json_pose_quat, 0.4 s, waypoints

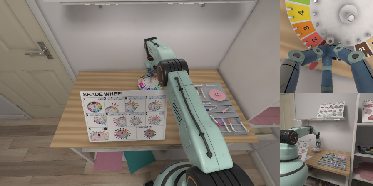R 695 -134 68, 0 -10 -99, 53 84 -8, 0, tips 0 -7 146, 5 5 146, -6 5 146. Base. Camera 40 185 741, 59 -20 -78, -33 -95 0
{"arm": {"position": [0.695, -0.134, 0.068], "rotation": [0.016, 0.276, 0.960, -0.048], "gripper": 0.000, "thumb": [0.000, -0.007, 0.146], "index": [0.005, 0.005, 0.146], "middle": [-0.006, 0.005, 0.146]}, "base": [0.000, 0.000, 0.000]}

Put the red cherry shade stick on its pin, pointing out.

{"arm": {"position": [0.695, -0.134, 0.062], "gripper": 0.006, "thumb": [0.000, 0.007, 0.137], "index": [-0.011, -0.007, 0.133], "middle": [0.012, -0.007, 0.133]}, "base": [-0.001, -0.001, 0.000]}
